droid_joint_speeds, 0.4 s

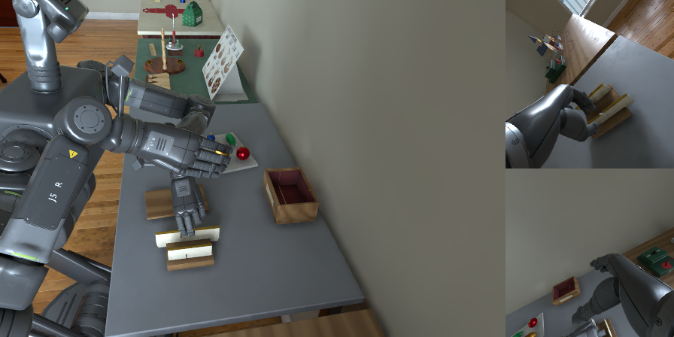R joints 77 72 -25 137 83 -78 110, 387 -191 397, 32 78 -54, 91 -41 -4, 96, tips 15 -12 123, 21 106 124, 4 106 125, -13 107 122, -28 104 102. L joints 72 18 -80 120 51 -70 19, 342 -92 74, 17 3 -98, -21 98 -1, 22, tips 15 -28 125, 24 -65 125, 6 -65 125, -10 -40 66, -21 -39 59. Torso joints 251. Base. Camera 457 -798 782, 5 81 -58, 100 -1 7

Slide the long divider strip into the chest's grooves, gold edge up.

[0.00, 0.00, 0.00, 0.00, 0.00, 0.00, 0.00, 0.00, 0.000, 0.000, 0.000, 0.000, 0.000, 0.000, 0.000, 0.000, 0.000, 0.000, 0.000, 0.000, 0.000, 0.000, 0.000, -0.06, 0.02, -0.04, -0.02, -0.07, 0.05, -0.02, 0.77, 0.000, 0.000, 0.000, 0.000, 0.000, 0.000, 0.000, 0.000, 0.000, 0.000, 0.000, 0.000, 0.000, 0.000, 0.000, 0.000, 0.000, 0.000, 0.000]
